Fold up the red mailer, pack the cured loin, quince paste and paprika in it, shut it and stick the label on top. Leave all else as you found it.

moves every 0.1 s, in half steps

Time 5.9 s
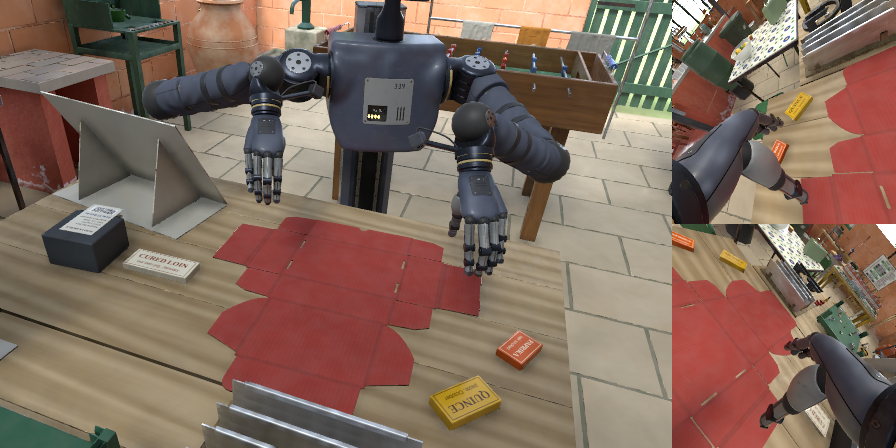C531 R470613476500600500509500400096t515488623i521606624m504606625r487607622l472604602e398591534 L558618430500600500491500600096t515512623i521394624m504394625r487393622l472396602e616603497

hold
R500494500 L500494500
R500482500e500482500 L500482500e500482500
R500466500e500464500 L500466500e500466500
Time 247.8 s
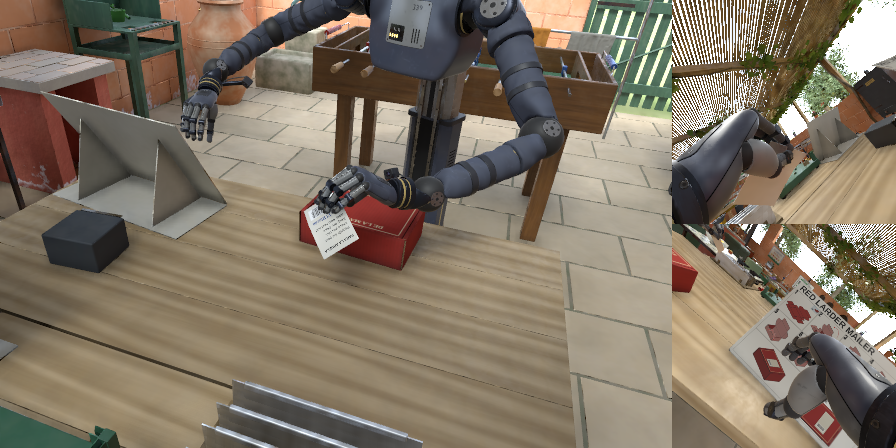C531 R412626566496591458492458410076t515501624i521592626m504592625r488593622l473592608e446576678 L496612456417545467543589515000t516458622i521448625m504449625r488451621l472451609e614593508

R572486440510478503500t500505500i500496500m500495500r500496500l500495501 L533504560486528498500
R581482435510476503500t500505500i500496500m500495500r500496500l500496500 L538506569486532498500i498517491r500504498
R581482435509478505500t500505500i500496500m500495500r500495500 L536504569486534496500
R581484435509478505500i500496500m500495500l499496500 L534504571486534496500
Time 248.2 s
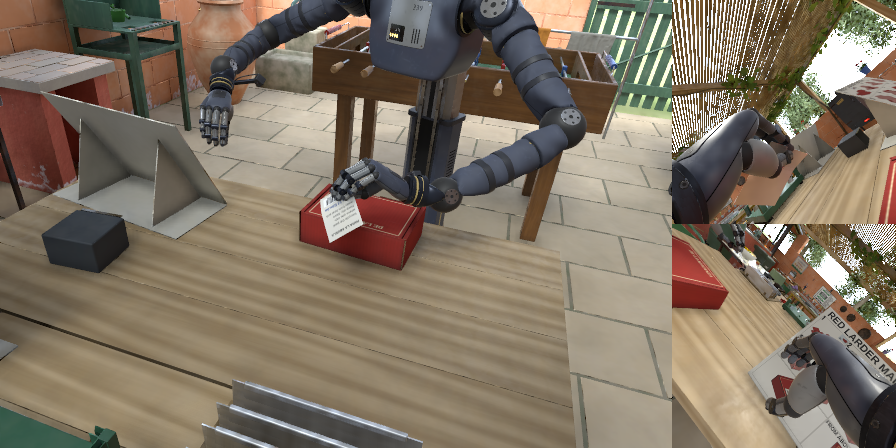C531 R429623553499594465509465407063t515508624i521587626m504585625r488587622l473586609e443577669 L503613470412544482546589495000t516458622i522448625m504449625r487452621l472451609e624585505

R579484435510476503500t500504500i500496500m500495500r500495500l499495500 L534504571486534498500
R579484435510476503500t500504500i500496500m500495500r500495500l500495500 L534504569486534498500
R581482435510476503500t500504500i500496500m500495500r500495500l500495500 L534504567484532496500
R581482435510476503500t500504500i500495500m500495500r500495500l500495500 L534504569484532498500
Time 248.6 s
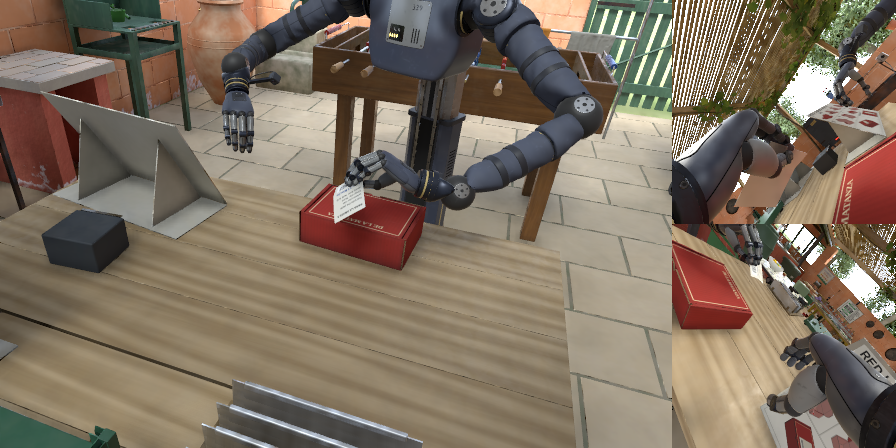C531 R446619539502596472527473408053t515512624i521582626m504579625r488581622l473580609e441582653 L511614486411545498544586474000t516458622i522448625m504449625r487452621l472451609e629578503

R578484437509478505500t500504500i500495500m500495500r500495500l500495500 L534504571486534498500
R578484437509478505500t500504500i500495500m500495500r500495500l500495500 L534504571486534496500
R579484435510476503500t500504500i500494500m500495500r500495500l500495500 L532502568484534496500
R581482435510476503500t500504500i500494500m500495500r500495500l500495500 L532502568484534498500t497480490r502505498
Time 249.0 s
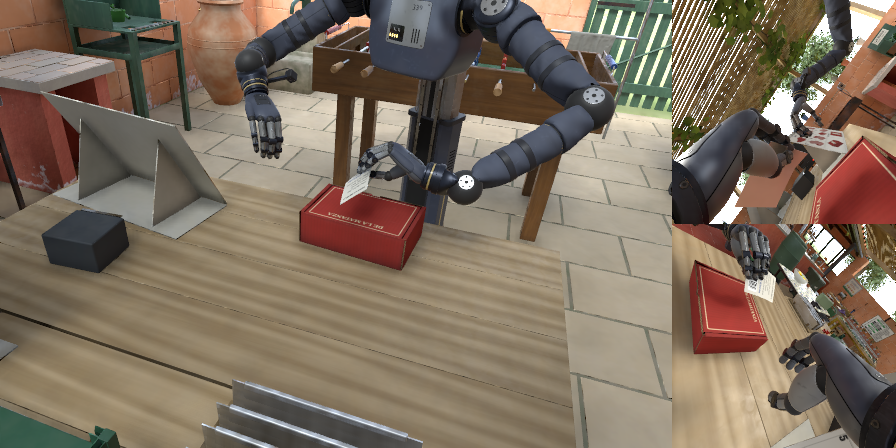C531 R462616526503598479541480411044t515516624i521577626m504574625r488576622l473574609e442584632 L517614500413547513538582457000t516458622i522448625m504449625r487452621l472451609e633573502

R581482435510476503500t500504500i500494500m500495500r500494500l500495500 L527502556488526499500
R579484435510478503500t500504500i500494500m500495500r500495500l500495500 L514502530494514499500
R581484435509478505500t500505500i500494500m500495500r500495500l500495500
R581484435507476505500t500505500i500494500m500495500r500494500l500495500
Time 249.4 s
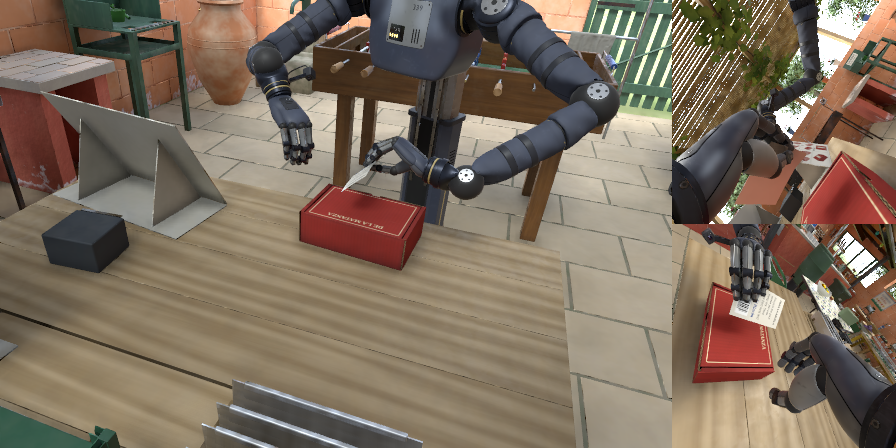C531 R482612510503599489559489420031t515522624i521568626m504567625r488569622l473567609e448582609 L522615510416549522531578446000t516458622i522448625m504450625r488452621l472451609e634571502

R581482435508476503500t500505500i500494500m500495500r500494500l500495500
R581482435510478503500t500505500i500494500m500495500r500494500l500495500
R580484437509478505500t500505500i500494500m500495500r500494500l500495500 L500512500
R580484437509476505500t500505500i500494500m500495500r500494500l500495500 L500542500
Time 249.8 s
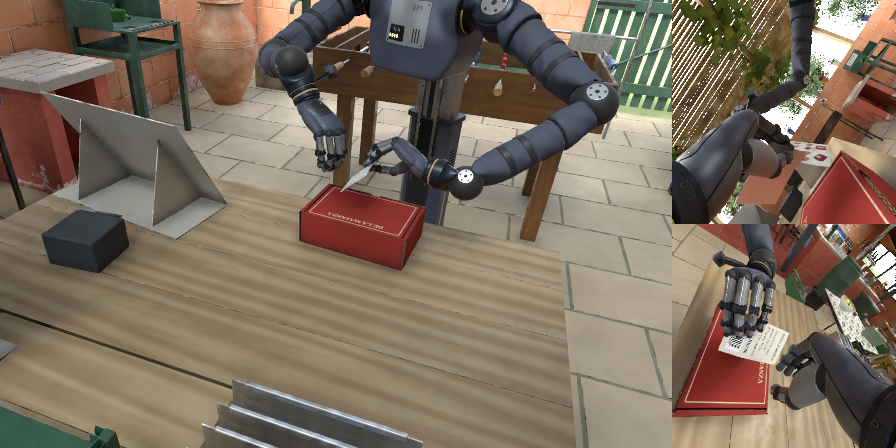C531 R499609496501600497573497431018t515527625i521561626m504561625r488561622l473561609e460575587 L522616510416549522531578446000t516458622i522448625m504450625r488452621l472451609e633572502

R567494450508482503500t500505500i500494500m500495500r500494500l500495500e557450428 L500560502e478526501
R535516474502492502500t500505500i500493500m500495500r500494500l500495500e522468468 L500554502
R508524497t500505500i500493500m500495500r500494500l500495500e499492496 L498534500
R499514506t500505500m500495500r500495500e496502503 L498516502
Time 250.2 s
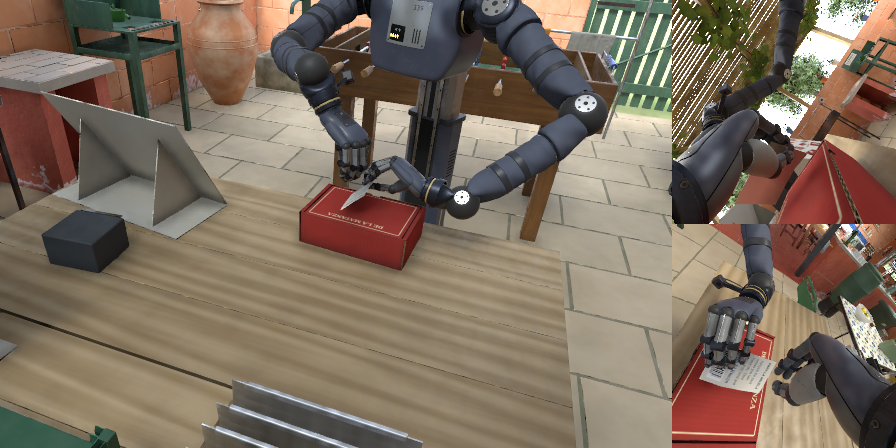C531 R509610489499600501579501438007t515533625i521554626m504556625r488555622l472556609e468568578 L522626509416549522531578446000t516458622i522448625m504450625r488452621l472451609e629577503

Rt500506500m500496500
Rt500506500
Rt500506500
Rt500503499i500498499m500499499
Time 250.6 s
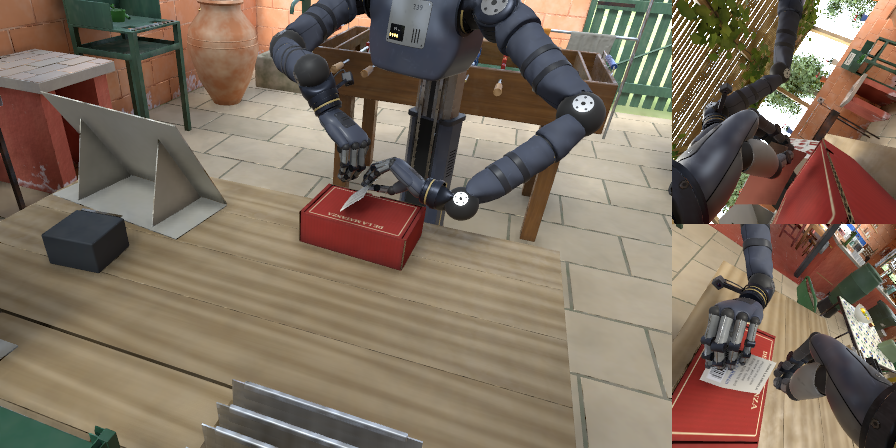C531 R509611490500600500578500438000t515539625i521551626m504551626r488551622l473553609e467568578 L522627510416549522531578446000t516458622i522448625m504450625r488452621l472451609e629577503

Rt501510497i499494498m500497499 L498498502
R498498502t502517493i499490496m500495498 Lt496480491i498518491r501505497
R498498502t501513495i499493497m500497499
Rt500502499i500497499m499500500 L500498500
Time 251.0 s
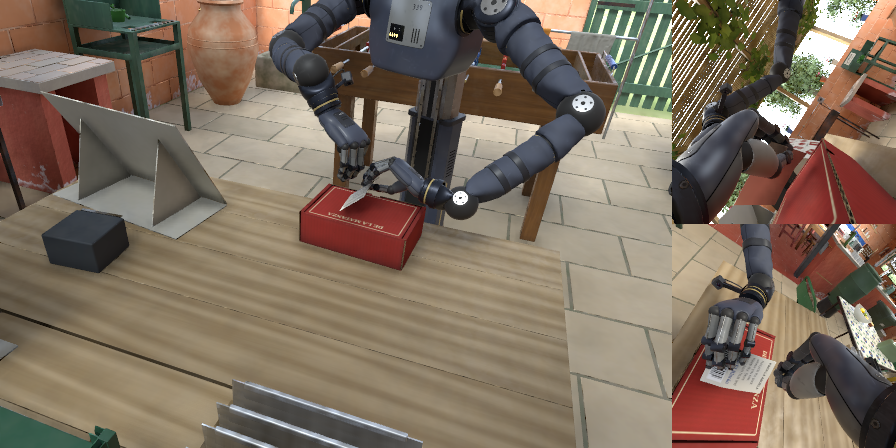C531 R509611490500600500578500438000t515543624i521551626m504549625r488551622l473553609e467568578 L522627510416549522531578446000t515458622i519448625m504450625r488453621l472451609e629577503

Rt501502499m500501500 Lt497480491i500520491
Rt501501499i500497499
R500502502 L500502500
R505524507500498500500m500499500e496502503 L500510502500498500500
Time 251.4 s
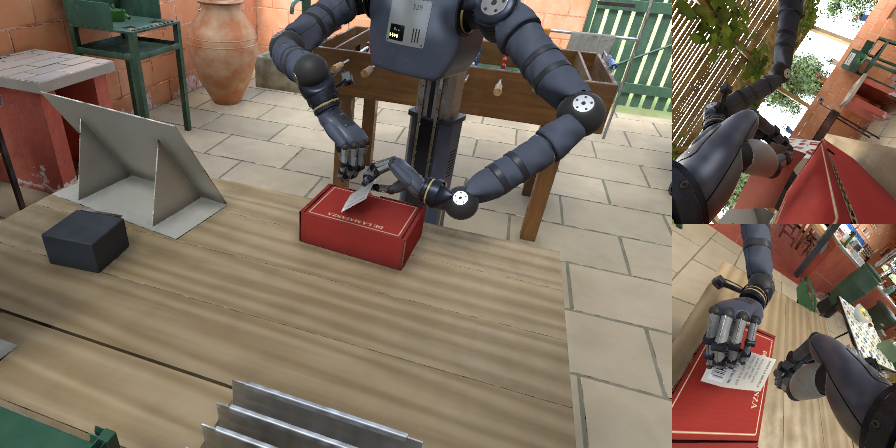C531 R508611490500600500578500438000t515541624i522551626m504550625r488551622l473553609e467568579 L522627510416549522531578446000t515458623i520448625m504450624r488453620l472451609e629577503

R513550512500496500500e493502505 L499520506r500503498
R515560510e496500503 L506524503500498500500
R513560506t500503499e502500496 L510522499
R512554503e506508499 L508514497
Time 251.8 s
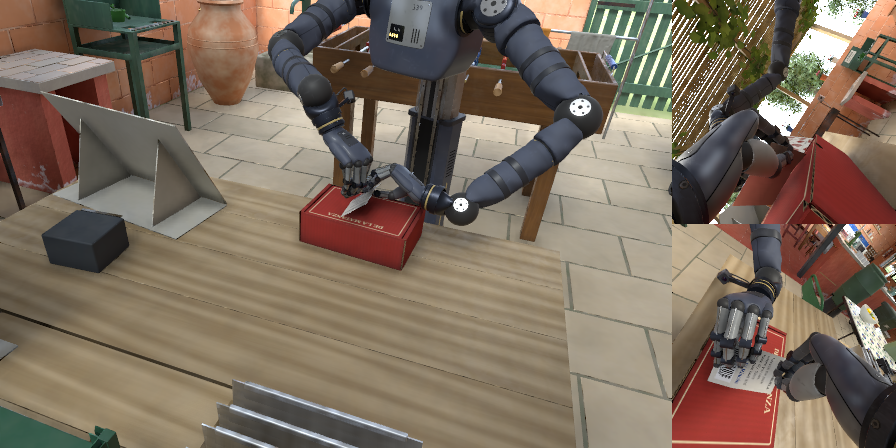C531 R511622492500600500579500439000t515541624i522551626m504549625r488551622l473553609e467568579 L523631510415549521532578446000t515458623i520448625m504450624r488453620l472451609e628579504

R512544503e510516501
R510536501t501504500e512516499
R508528499 L500500502
R506524499t501504499 Lm500504498r501502499
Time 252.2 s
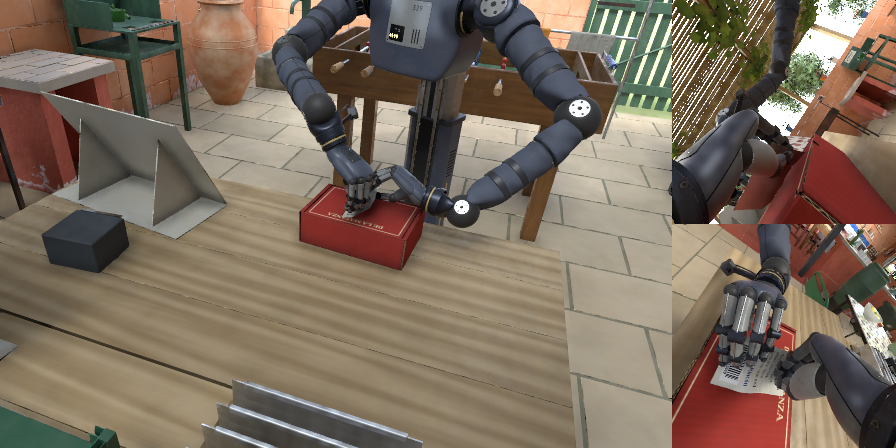C531 R514632492500600500579500439000t515541624i522551626m504549625r488551622l473553609e469571579 L523633510415549521532578446000t515458623i520448625m504450624r488453620l472451609e628580504

R506520499i499497499
R504516500i499497499
R502512500 Lt498483493i500516492m501503498r500502499
R502512500t501507498i500497499m500499499 L498496502t499494498i500506498m500501500r500501500
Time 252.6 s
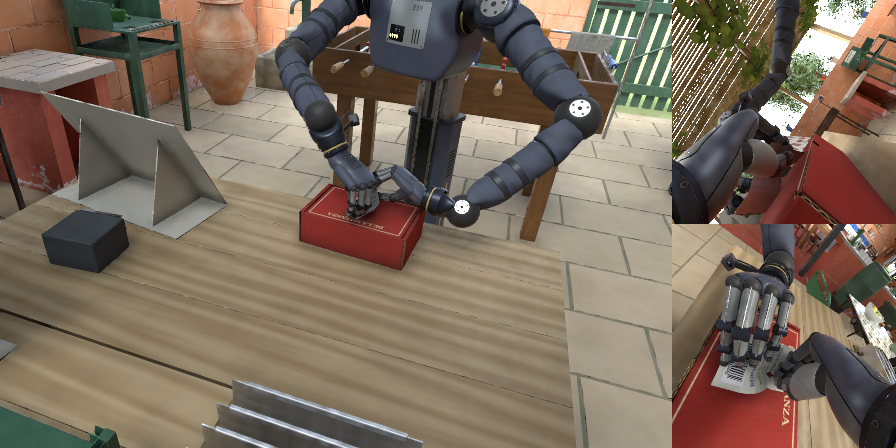C531 R514635492500600500579500439000t514540624i521549625m504549625r488551622l473553609e471573578 L523633510415549521532578446000t515458623i520448625m504450624r488453620l472451609e628580504

R502510498t502516494i499492497m500497498 L497492506t500501500i501499500m500499500r500499500l500499500
R502510498t504525489i499488494m501495497 L497492506t501502500i502498500m500498500r500497500l500498500
L498494504t500502500i500497500m500496500r500495500l500496500
R502510500 L498496502t500502499i500496499m500495500r500495500l500495500
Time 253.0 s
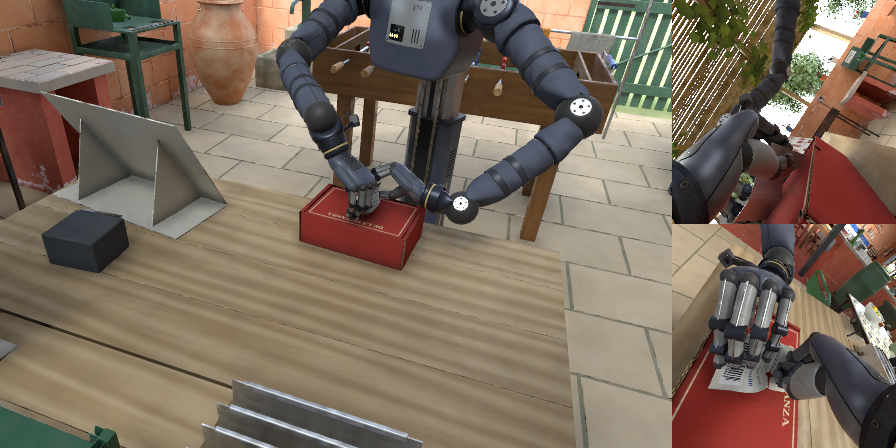C531 R514635491500600500579500439000t514543623i522548625m504548624r488551622l473553609e471573578 L523631511415549521532578446000t515462624i520446626m504449624r488451620l473450609e629579504

L500496504t500510500i500490499m500489500r500489500l500484500
L511496524t500513501i501490500m500489501l500486500
Rt503520491i496488495m500494498r500496500l500498500 L529498546t500513501i501493501r500491501l500490500
R506510513t502515494i496490497m500496499l500496500 L548488550t502508501r500493501l500496500
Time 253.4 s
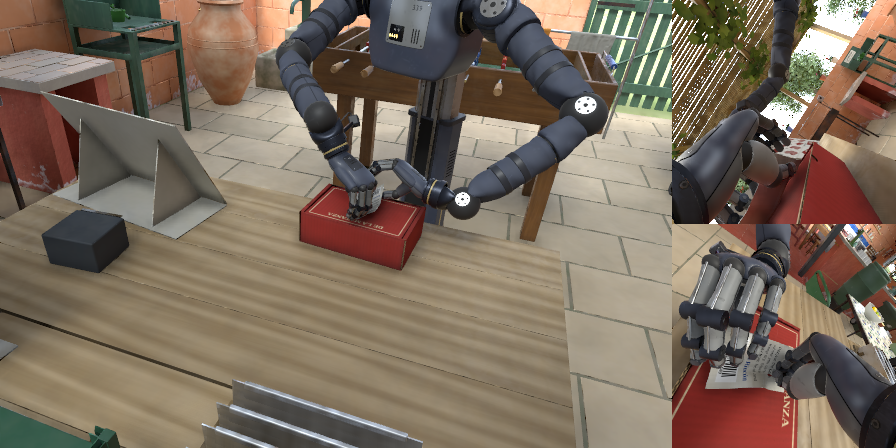C531 R515635491500600500579500439000t515544623i524548625m505548624r488550622l473553609e471573578 L525631516415549520532578446028t511479625i520435625m504437625r488440620l473434609e633578505

R507510523t502509496i496493497m500497499 L561470544t505499500i501500500
R510510530t501504499i497496499m500499500 L562462518t501494500m500499500
R510510530t502503499i499499499m500501500r500504499l500503500 L558460501t500493500
R508510529t503506499i499498499 L555460493
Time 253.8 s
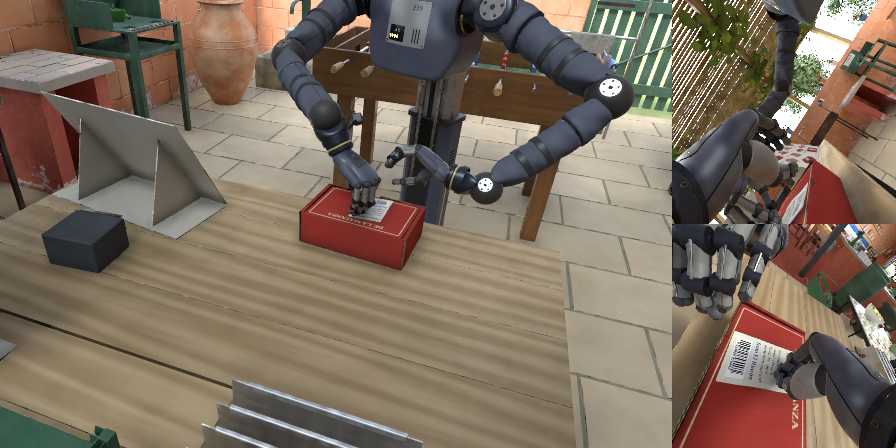C531 R517635496500600499579500439000t513542624i521549625m504549625r488547622l473550609e468574581 L539623521415549521532578446024t515474624i521435625m504435625r488435621l473433610e644567507

R510510530t503509497i499496498m500499499 L556460491t500497500
R510510530t503510497i499494498 L556460491
R512510532t503511496 L553462492
R512512532t503512496i500493498m500497499 L533476496
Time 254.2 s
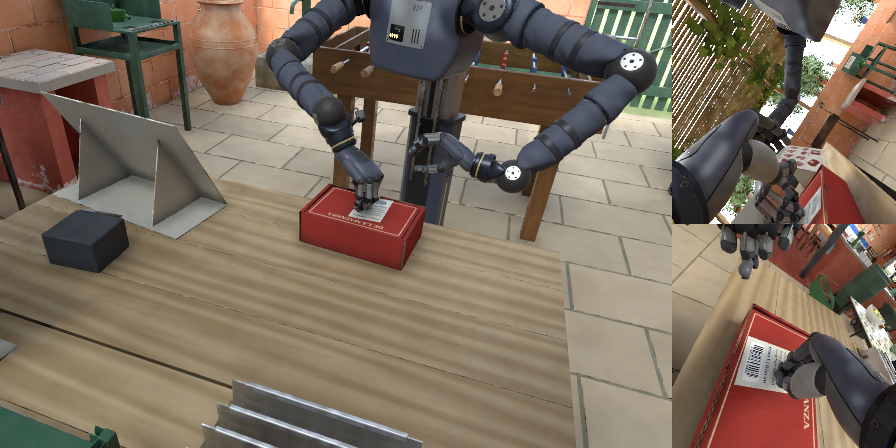C531 R519635501500600499579500439000t513543624i520550625m504549625r488551621l472553609e464574584 L551614519416549521532578446021t515471624i521435625m504435625r488435621l473433610e651554509

R510512530t503513495i500493497 L510492499
R510510530
R508510529t503508497i499495498m500498499
R510510530t503507497
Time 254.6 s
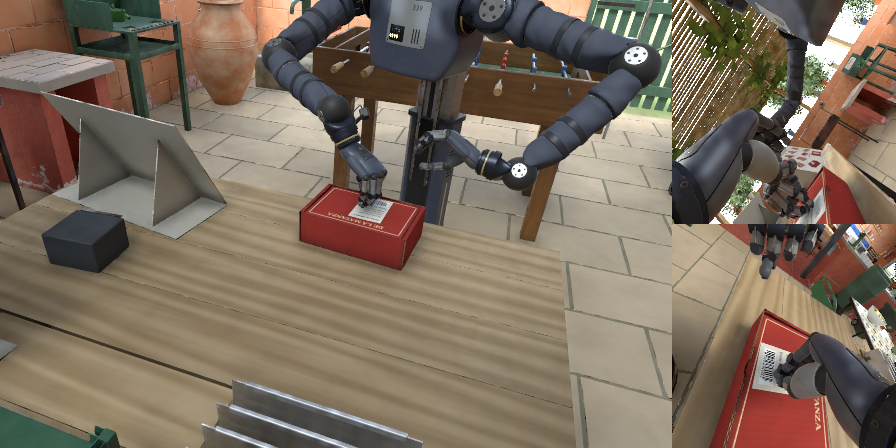C531 R521636506500600499579500439000t513544623i521548625m504549625r488551621l472553609e461575587 L552613519415549521532578446021t515471624i521435625m504435625r488435621l473433610e652553509

R510510530t503509497
R505510521t504513495i499494497
R501506510t505515494i499493496m501496498r500500501
R500484504t503502500i500505501m500508502r499511504l497510502
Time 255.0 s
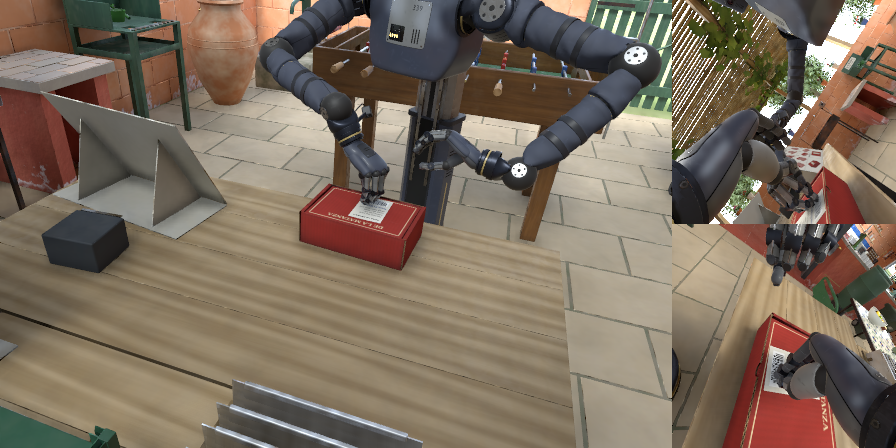C531 R523636511500600499579500439000t512543623i521548625m504549624r488551621l472553609e459575589 L552613519415549521532578446021t515471624i521435625m504435625r488435621l473433610e652553509

R498456504t502472505i502528505m498534505r499530505l495530501
R479426507t500451501i502551501m498552501r499550500l498541497
R456412515t502451499i500552498m501543499r501542497l502538492
R441420523t501467495m502523497
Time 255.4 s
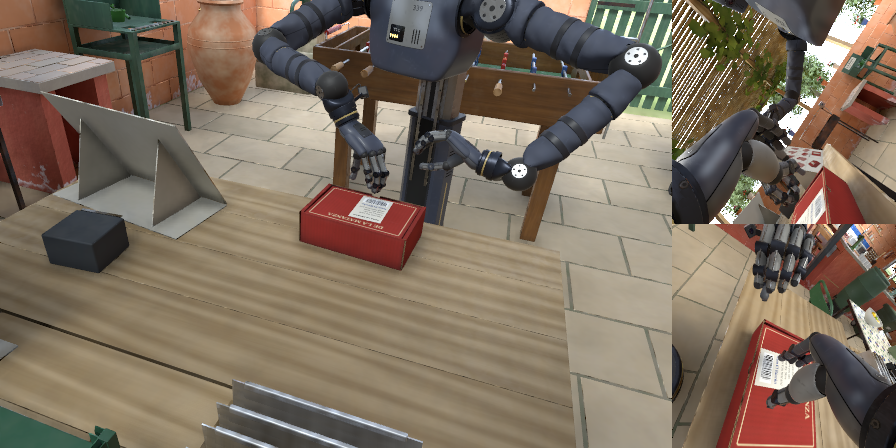C531 R518622512500600499579500439075t513503627i522590628m502596628r486596624l469593608e453568591 L553613519415549521532578446021t515471624i521435625m504435625r488435621l473433610e652553509

R434438526i499516496m502511498r501510497l503511494
R432448528
R436452526m500504499
R460470517r500501500
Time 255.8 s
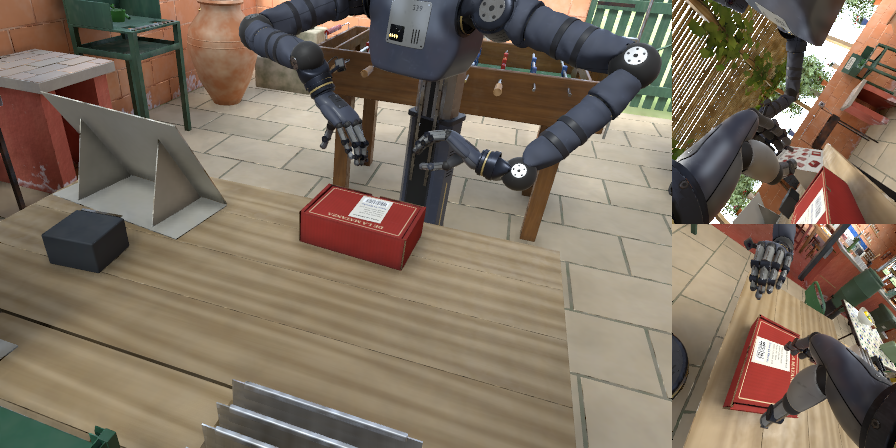C531 R504609518500600499579500439096t515488623i521605624m504606626r487606622l473601604e444562600 L552613519415549521532578446021t515471624i521435625m504435625r488435621l473433610e652553509

R485488506l499504498
hold
hold
hold
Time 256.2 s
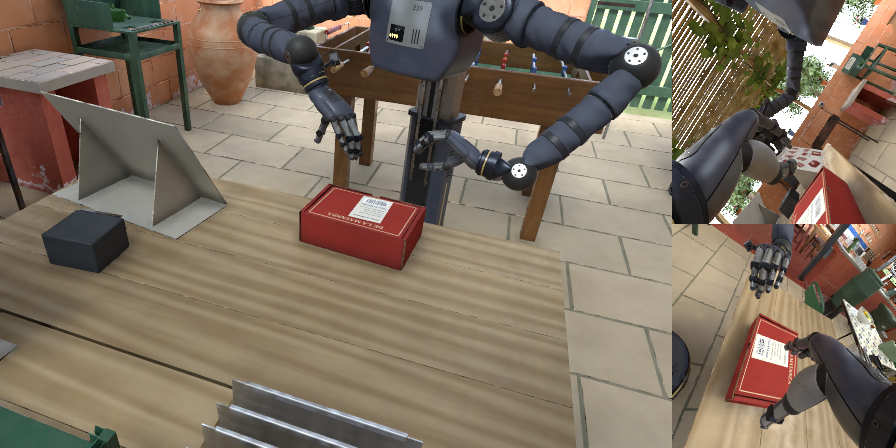C531 R502608519500600500579500439096t515488623i521606624m504607625r487607622l472604602e443561601 L552613519415549521532578446021t515471624i521435625m504435625r488435621l473433610e652553509

hold
hold
hold
hold
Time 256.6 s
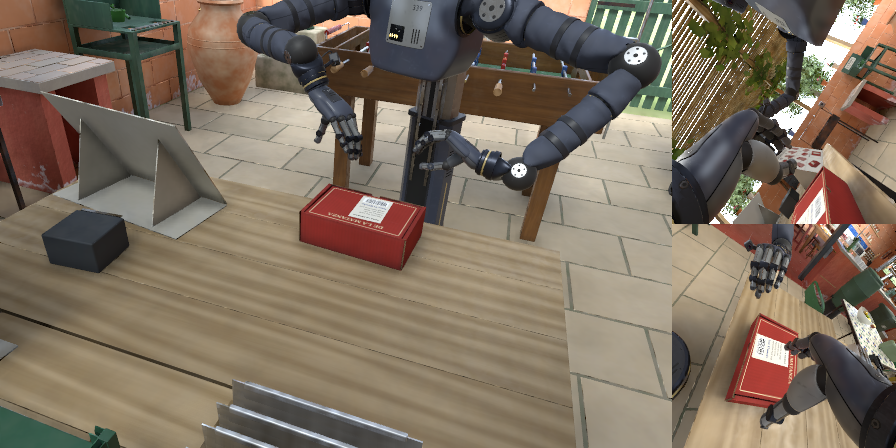C531 R502608519500600500579500439096t515488623i521606624m504607625r487607622l472605602e443561601 L552613519415549521532578446021t515471624i521435625m504435625r488435621l473433610e652553509

hold
R500500500
hold
hold
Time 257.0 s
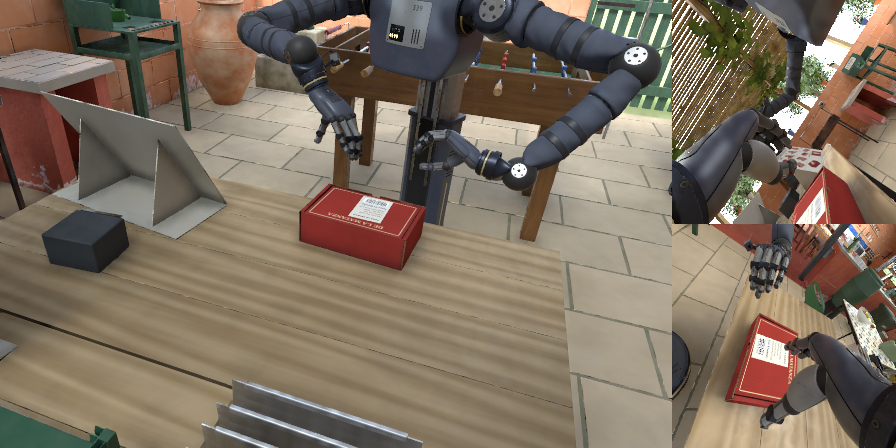C531 R502608519500600500579500439096t515488623i521606624m504607625r487607622l472605602e443561601 L552613519415549521532578446021t515471624i521435625m504435625r488435621l473433610e652553509

hold
hold
hold
hold
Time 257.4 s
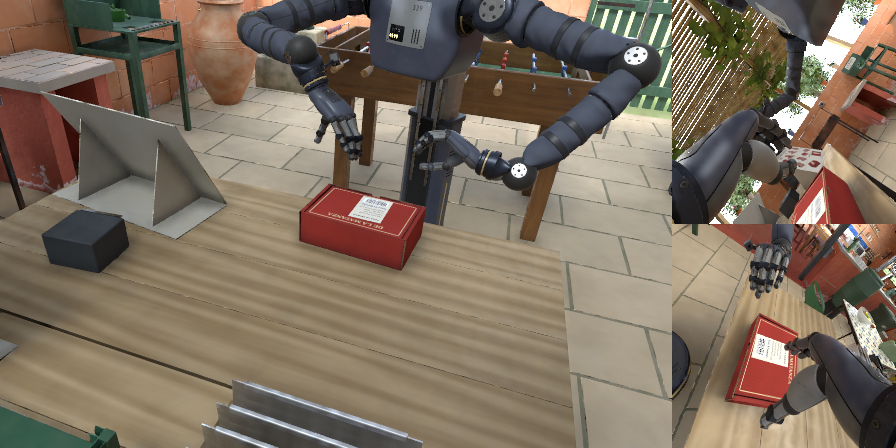C531 R502608519500600500579500439096t515488623i521606624m504607625r487607622l472605602e443561601 L552613519415549521532578446021t515471624i521435625m504435625r488435621l473433610e652553509

done
